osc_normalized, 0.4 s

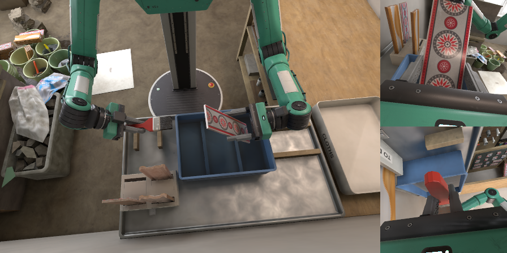R 528 -157 934, -1 74 -67, -100 -1 1, 19. L 569 140 979, 1 -98 -19, -100 -1 0, 75. Base. Camera 815 12 1570, -40 0 -92, 7 100 -3

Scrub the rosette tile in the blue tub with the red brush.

[-0.074, -0.101, -0.537, -0.083, 0.003, 0.004, 1.00, 0.025, 0.023, -0.266, 0.459, 0.004, 0.007, -0.17, 0.000, 0.000, 0.000]
